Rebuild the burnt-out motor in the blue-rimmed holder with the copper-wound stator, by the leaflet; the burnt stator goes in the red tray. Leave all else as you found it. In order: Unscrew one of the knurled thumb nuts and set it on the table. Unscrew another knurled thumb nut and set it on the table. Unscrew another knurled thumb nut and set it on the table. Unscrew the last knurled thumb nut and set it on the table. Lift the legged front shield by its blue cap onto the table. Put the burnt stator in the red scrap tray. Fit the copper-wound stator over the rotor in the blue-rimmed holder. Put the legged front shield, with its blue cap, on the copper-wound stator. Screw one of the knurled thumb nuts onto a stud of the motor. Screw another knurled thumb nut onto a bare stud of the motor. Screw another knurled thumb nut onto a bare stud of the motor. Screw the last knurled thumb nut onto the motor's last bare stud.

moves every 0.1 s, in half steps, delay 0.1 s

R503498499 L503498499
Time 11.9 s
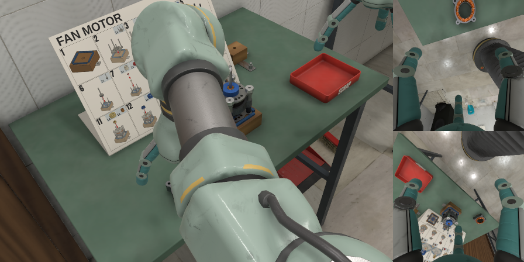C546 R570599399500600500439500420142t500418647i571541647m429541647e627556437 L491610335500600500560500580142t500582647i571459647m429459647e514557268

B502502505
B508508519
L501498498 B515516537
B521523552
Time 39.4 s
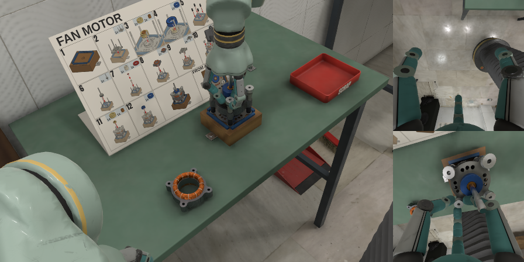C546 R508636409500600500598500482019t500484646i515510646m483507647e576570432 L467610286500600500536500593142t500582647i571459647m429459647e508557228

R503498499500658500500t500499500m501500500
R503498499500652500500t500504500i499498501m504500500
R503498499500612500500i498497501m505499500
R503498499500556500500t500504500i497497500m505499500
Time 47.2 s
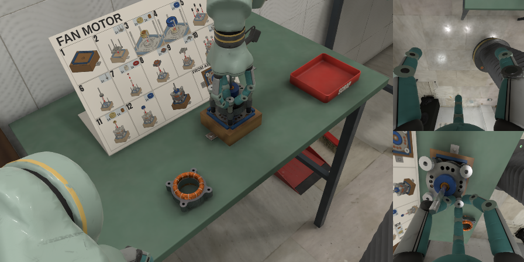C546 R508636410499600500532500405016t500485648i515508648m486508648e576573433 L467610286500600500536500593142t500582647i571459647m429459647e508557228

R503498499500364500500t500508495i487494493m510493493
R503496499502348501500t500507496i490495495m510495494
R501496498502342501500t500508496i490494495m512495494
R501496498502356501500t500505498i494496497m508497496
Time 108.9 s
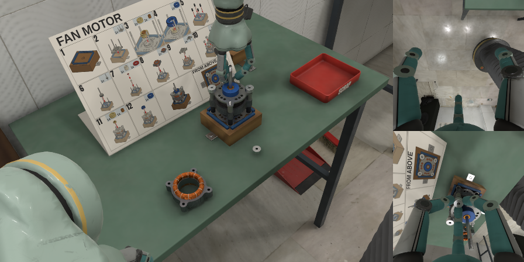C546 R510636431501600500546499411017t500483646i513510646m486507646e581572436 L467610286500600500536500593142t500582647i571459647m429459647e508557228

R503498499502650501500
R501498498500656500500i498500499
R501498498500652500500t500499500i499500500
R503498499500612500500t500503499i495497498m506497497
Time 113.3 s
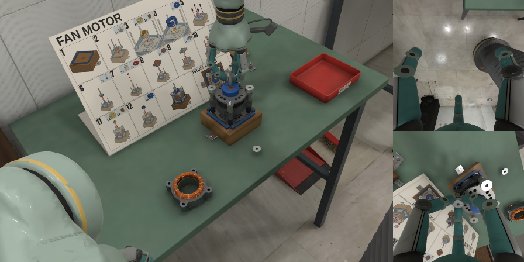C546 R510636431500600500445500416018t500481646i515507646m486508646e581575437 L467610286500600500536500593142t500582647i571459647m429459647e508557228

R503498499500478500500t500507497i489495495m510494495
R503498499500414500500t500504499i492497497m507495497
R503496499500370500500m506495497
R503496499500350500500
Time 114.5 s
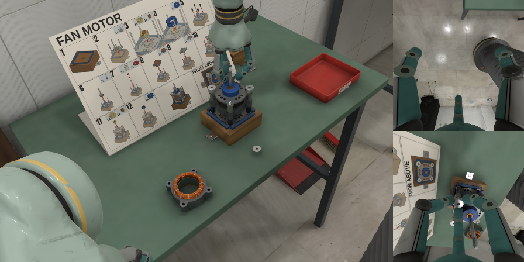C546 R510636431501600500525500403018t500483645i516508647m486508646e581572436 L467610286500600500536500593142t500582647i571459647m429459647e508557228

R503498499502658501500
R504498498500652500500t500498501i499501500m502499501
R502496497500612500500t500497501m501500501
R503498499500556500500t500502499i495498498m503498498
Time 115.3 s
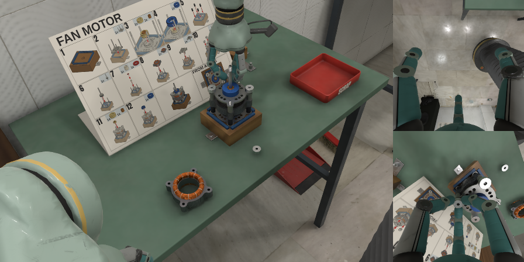C546 R510636431501600500455500411014t500484645i513507646m487507646e581575437 L467610286500600500536500593142t500582647i571459647m429459647e508557228

R501496498499342502500t500505498i492494496m509496496
R501496498500348500500t500504498i494495496m507497496
R501496498500388500500t500501500i498498499m503499499
R501496498500444500500t500499500i500501500m499500500
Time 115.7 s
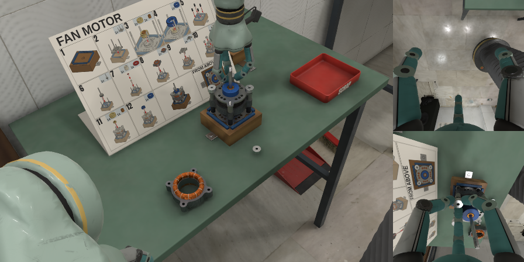C546 R511636431500600500536500407015t500483645i513507646m487507646e581573436 L467610286500600500536500593142t500582647i571459647m429459647e508557228

R501496498500522500500
R503498499500586500500
R503498499502630501500
R503498499500650500500i498499499
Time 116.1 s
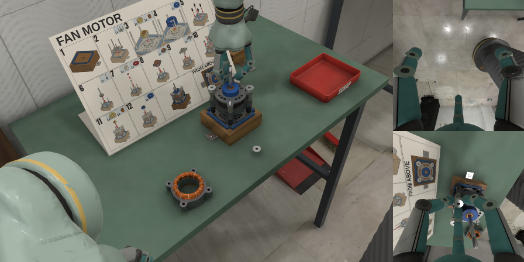C546 R510636431500600500525500403018t500482646i515508646m486507646e581572436 L467610286500600500536500593142t500582647i571459647m429459647e508557228

R503498499500658500500
R503498499500652500500t500502501i500501500m503499501
R503498499500612500500t500501501m499501501
R503498499500556500500t500502499i496498498m504498498
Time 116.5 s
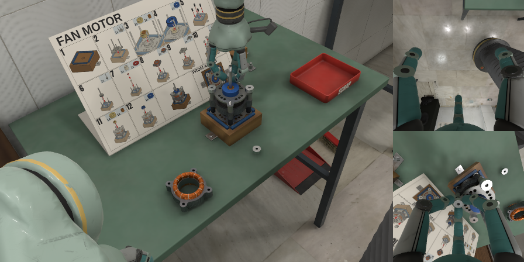C546 R510636431500600500445500416018t500482646i515508646m486508647e581575437 L467610286500600500536500593142t500582647i571459647m429459647e508557228

R502498497500478500500t500505497i491496496m508495495
R502498497500414500500t500508496i487495494m512493493
R501496498500370500500m511494494
R501496498500350500500i490495495
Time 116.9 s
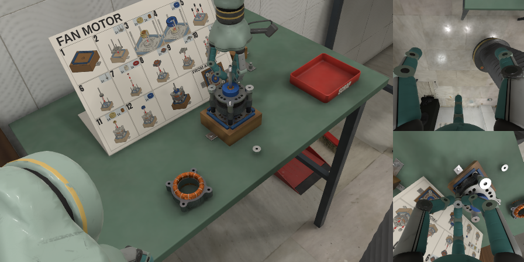C546 R511636431500600500464500407014t500483646i513507645m487506646e581575437 L467610286500600500536500593142t500582647i571459647m429459647e508557228

R501496498500342500500m511496494
R501496498499348502500t500505497i493496496m508497496
R501496498499388502500t500502499i497498499m503499499
R501494498500444500500t500499500i501500500m499500500
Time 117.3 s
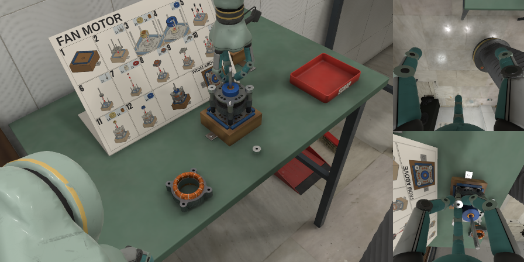C546 R511636431501600500535499406015t500484645i513508645m487506646e581573436 L467610286500600500536500593142t500582647i571459647m429459647e508557228

R501494498502522501500i500500499
R503496499502586501500i499499499
R503498499500630500500
R504498498500650500500
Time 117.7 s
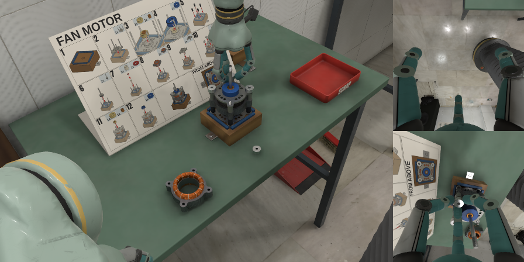C546 R510636431500600500515500401018t500482646i516508646m486507646e581573436 L467610286500600500536500593142t500582647i571459647m429459647e508557228

R503498499500658500500
R503498499500652500500t500502501i501501501m499502501
R503498499500612500500t500501500i498500500m503500499
R503496499500556500500t500505498i493497497m508497497
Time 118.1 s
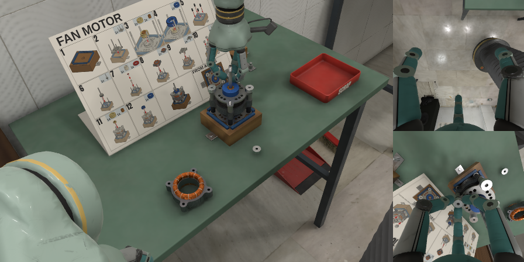C546 R510636431500600500445500416018t500482647i515508646m486507646e581575437 L467610286500600500536500593142t500582647i571459647m429459647e508557228

R504498498500480500500t500508496i488494494m512494494
R501498498500418500500t500504498i493497497m507495497
R501496498500374500500
R503496499500356500500t500504498m507496497
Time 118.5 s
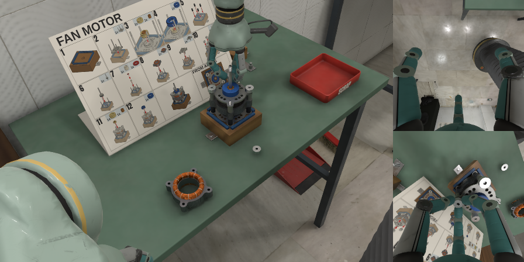C546 R510636431500600500454500411015t500483646i514508646m487507646e581576437 L467610286500600500536500593142t500582647i571459647m429459647e508557228

R503494499500354500500t500505498i493496497m508496496
R503492499500366500500t500506497i492495495m509496495
R501492498500404500500t500507497i490494494m510495494
R501492498499444502500
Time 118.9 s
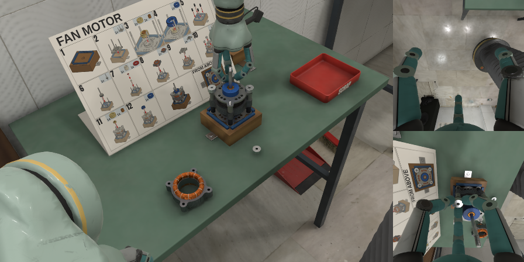C546 R511636431501600500528500404015t500484646i514508646m488507646e581573436 L467610286500600500536500593142t500582647i571459647m429459647e508557228

Rm510494494
hold
hold
hold
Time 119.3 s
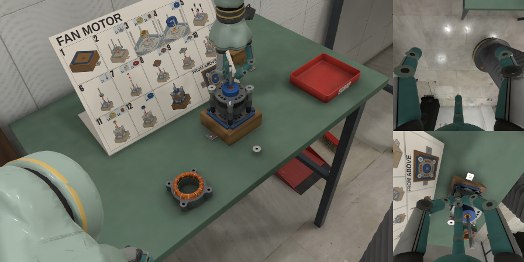C546 R511636431500600499544499410014t500484646i514508646m488507646e581572436 L467610286500600500536500593142t500582647i571459647m429459647e508557228

R504496498
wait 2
R501496498
Rt500505497i492494495m508495495
Rt500502499i497498498m503498498
R500494500500504500500t500499500i500501500m499500500
R500496500500532500500
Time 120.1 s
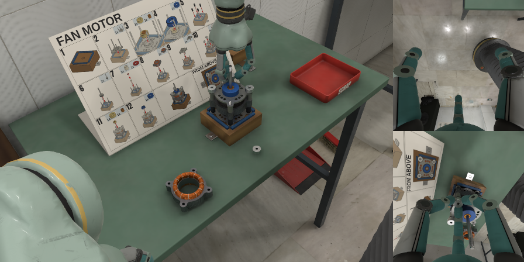C546 R511636431500600499543499410015t500483645i514507645m488507646e581572436 L467610286500600500536500593142t500582647i571459647m429459647e508557228

R501498498501568498500i499500500
R503500499501606498500
R503500499501632498500
R503500499502648501500i499499499m501499500
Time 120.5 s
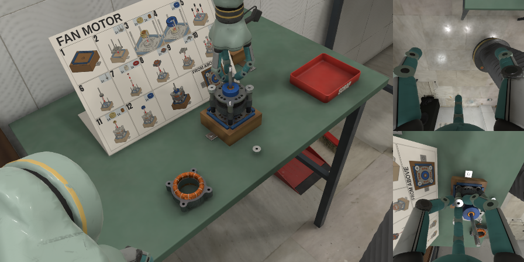C546 R510636431501600500507500400017t500482646i515508646m486507646e581574436 L467610286500600500536500593142t500582647i571459647m429459647e508557228

R504498498500654500500t500498501i500501500m501500501
R504498498500620500500m499501501
R503498499500570500500t500502499i496498498m504498498
R503498499500494500500t500507497i491495496m508495495
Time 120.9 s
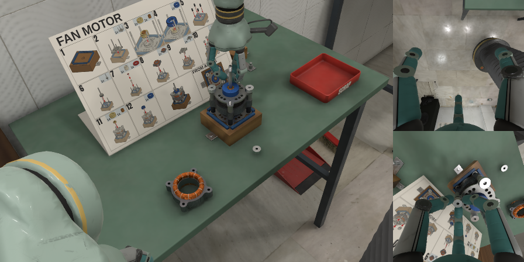C546 R510636431500600500437500422019t500481646i515508646m486508647e581576437 L467610286500600500536500593142t500582647i571459647m429459647e508557228

R503498499500428500500t500507497m509494495
R503496499500380500500t500505498i494497497m507495496
R503496499500358500500
R503494499500354500500t500505498i495495497m508496496
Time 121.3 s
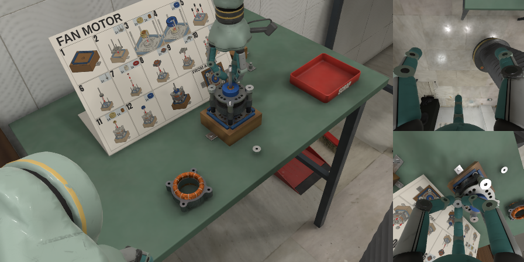C546 R510636431501600500459500409015t500483645i512508645m487507646e581575437 L467610286500600500536500593142t500582647i571459647m429459647e508557228

R502492501499360502500t500506497i493494496m509496495
R502492501499396502500t500507497i492493495m510495494
R500492500499438502500i491493495m511495494
hold
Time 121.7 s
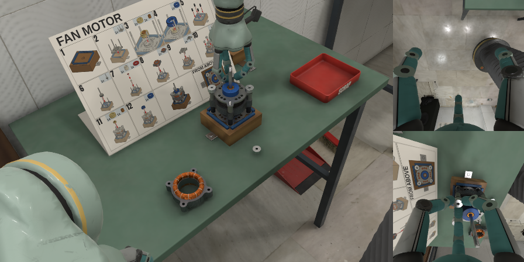C546 R510636431501600499537499407014t500484645i513508645m488508645e581572436 L467610286500600500536500593142t500582647i571459647m429459647e508557228

Rt500505498i492494496m508496496
Rt500504498i494495497m506497497
Rm506496497
R503496499t500506497i491494495m508495496
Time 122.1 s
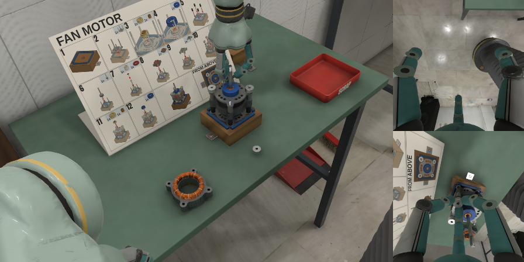C546 R510635431500600499543499410015t500483645i513507645m488508645e581572436 L467610286500600500536500593142t500582647i571459647m429459647e508557228

R503486499502500501500t500507497i490493494m509494495
R503474499
R503458499
R504444498t500506498i492495496m507496497
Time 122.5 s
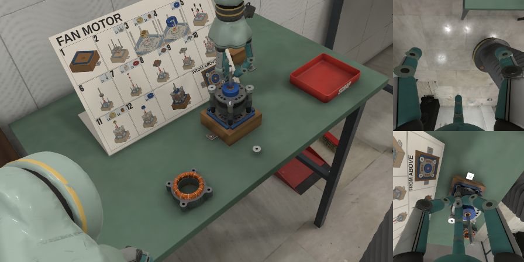C546 R510634431500600500543500410014t500483645i513507645m488507645e581571436 L467610286500600500536500593142t500582647i571459647m429459647e508557228

R507420493500504500500t500504498i494496497m505498498
R511398486500508500500t500505498
R521394471500518500500
R534410453500530500500m506497497
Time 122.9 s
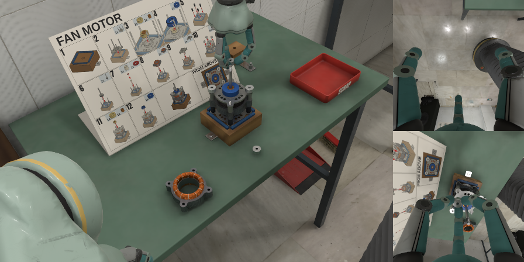C546 R511621430500600500541500409015t500483646i513507645m488508646e582563435 L467610286500600500536500593142t500582647i571459647m429459647e508557228

R547456433500544500500
R557504420500554500500
R561550415500558500500
R558582419498556499500t500507497i492495496m508496496
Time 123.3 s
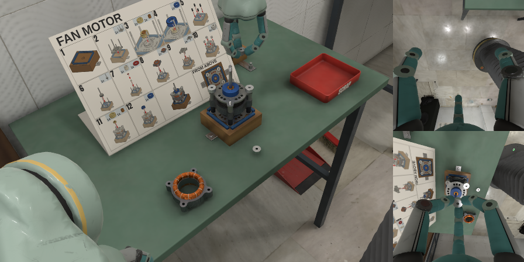C546 R517614421500600500522500403015t500483646i513507645m488507646e586560436 L467610285500600500536500593142t500582647i571459647m429459647e508557228

R554602425498552499500i491494495m509496495
R550612432498546499500t500508496m509495495
R543620440500540500500
R538624448500534500500t500505498i494495497m505498498
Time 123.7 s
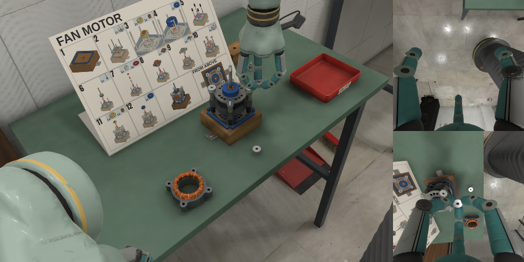C546 R525629409500600500493500400014t500483646i513507645m488507645e589570440 L467610286500600500536500593142t500582647i571459647m429459647e508557228

R527626460499526502500
R520624475499518502500
R513608487
R507588493
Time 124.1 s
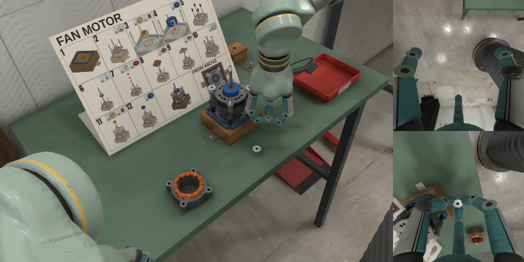C546 R530651402500600501477500403015t500483646i513507645m488508646e588586441 L467610286500600500536500593142t500582647i571459647m429459647e508557228

R505564496500502500500
R504546498
R503528499
hold
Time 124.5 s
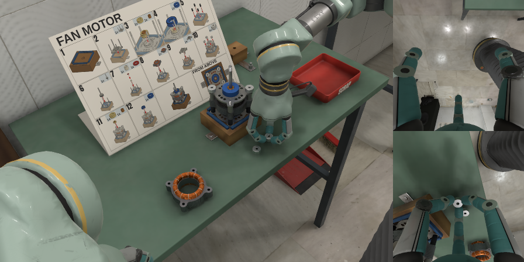C546 R531661402500600500475500403015t500483646i513507645m488508646e588591441 L467610286500600500536500593142t500582647i571459647m429459647e508557228

R501504498
hold
hold
hold
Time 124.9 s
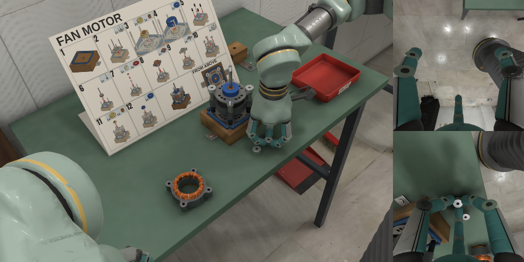C546 R531664402500600500475500403015t500483646i513507645m488508646e588592441 L467610286500600500536500593142t500582647i571459647m429459647e508557228

Rt500503499i496497498m503498499
Rt500501500i499500500m501500500
Rt500499500i501501500m499501500
Rt500497500i502501500m498501500
Ri502501500
